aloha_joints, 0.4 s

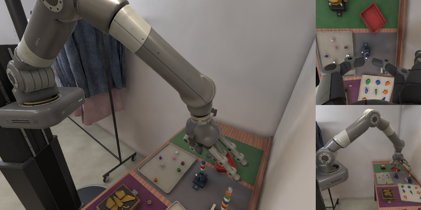R joints 26 49 19 84 -16 44 18, 736 -109 1031, 23 14 -96, 74 -66 8, 17, tips 0 -21 158, 30 124 157, 0 19 160, -30 124 157. Torso joints 913. Base. Camera 588 -534 1431, -6 90 -42, 100 6 0
[0.454, 0.857, 0.324, 1.470, -0.273, 0.761, 0.316, 0.11, 0.000, -0.021, 0.158, 0.030, 0.124, 0.157, 0.000, 0.019, 0.160, -0.030, 0.124, 0.157, 0.913, 0.000, 0.000, 0.000]

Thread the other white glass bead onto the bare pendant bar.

[0.433, 0.722, 0.334, 1.653, -0.268, 0.703, 0.418, 0.11, 0.000, -0.021, 0.158, 0.030, 0.124, 0.157, 0.000, 0.018, 0.160, -0.030, 0.124, 0.157, 0.912, 0.000, 0.000, 0.000]
